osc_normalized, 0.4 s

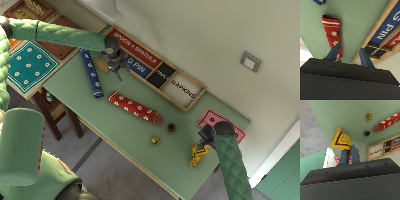R 653 -347 241, 0 30 -95, 1 95 30, 10. L 735 200 133, 1 -33 -94, 100 3 0, 60. Base. Camera 16 -562 1809, 36 30 -88, 64 -77 0

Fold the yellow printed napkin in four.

[0.052, 0.118, 0.169, -0.262, -0.003, 0.011, 1.00, -0.006, 0.029, -0.011, -0.015, -0.016, -0.043, -0.08, 0.000, 0.000, 0.000]
